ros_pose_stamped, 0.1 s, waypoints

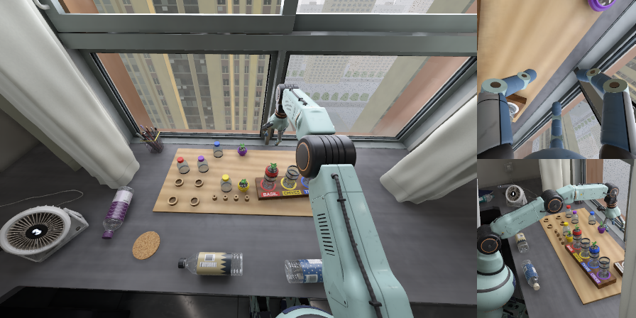R 701 35 149, 15 0 -99, 98 10 15, 72, tips 0 -44 147, 38 22 147, -38 22 146. Base. Camera 56 212 691, 67 1 -74, 2 -100 0
pose: {position: {x: 0.7013, y: 0.0352, z: 0.1489}, orientation: {x: 0.670, y: 0.739, z: 0.051, w: 0.053}}
gripper: {position: 0.0717}
thumb: {thumb_x: 0.0000, thumb_y: -0.0439, thumb_z: 0.1466}
index: {index_x: 0.0380, index_y: 0.0217, index_z: 0.1468}
middle: {middle_x: -0.0378, middle_y: 0.0222, middle_z: 0.1464}
base: {forward: 0.0000, left: 0.0000, turn_left: 0.000}

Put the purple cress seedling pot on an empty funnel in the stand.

pose: {position: {x: 0.7046, y: 0.0376, z: 0.1449}, orientation: {x: 0.670, y: 0.739, z: 0.053, w: 0.055}}
gripper: {position: 0.0726}
thumb: {thumb_x: 0.0000, thumb_y: -0.0446, thumb_z: 0.1466}
index: {index_x: 0.0389, index_y: 0.0223, index_z: 0.1468}
middle: {middle_x: -0.0382, middle_y: 0.0226, middle_z: 0.1464}
base: {forward: -0.0003, left: 0.0002, turn_left: 0.000}
